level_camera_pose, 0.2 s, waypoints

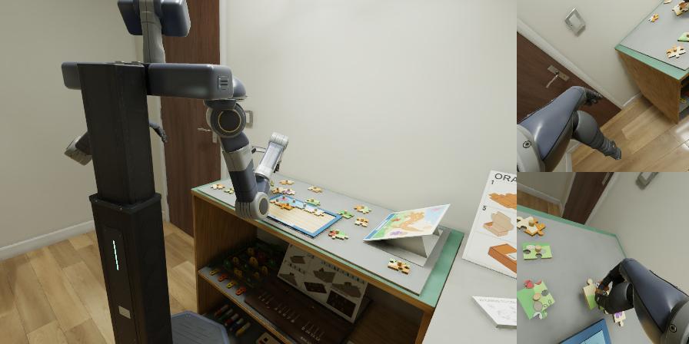R 59 437 1181, 0 100 4, -12 -4 99, 0, tips 15 35 124, 16 56 125, 7 44 64, -10 42 57, -21 40 52. L -518 325 1364, 3 100 2, -76 4 -64, 96, tips 15 12 123, 21 -106 124, 4 -106 125, -13 -107 122, -28 -104 102. Base. Camera 518, 1 32 95, 100 -4 0
R515609545500600504488496599000t500500500i500500500m500500500r500500500l500500500 L370581591503600502424504436096t500500500i500500500m500500500r500500500l500500500 B500500500

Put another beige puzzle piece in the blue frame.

R515609539501600504518496598000t502517494i503485494m500500499r499501499
